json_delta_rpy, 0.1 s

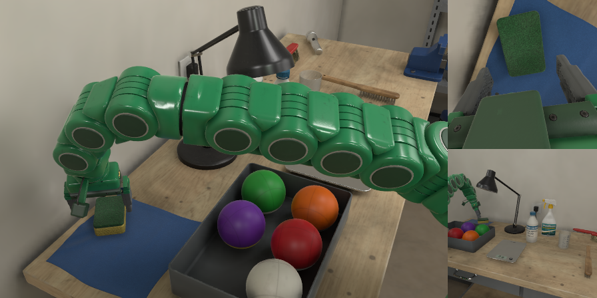R 850 133 73, 16 -22 -96, -81 -59 0, 93. Camera 302 620 703, 38 -72 -58, -89 -46 -1

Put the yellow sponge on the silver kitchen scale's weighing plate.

{"arm": {"position": {"x": 3.1, "y": -5.2, "z": -9.3}, "grip": 0.87}}
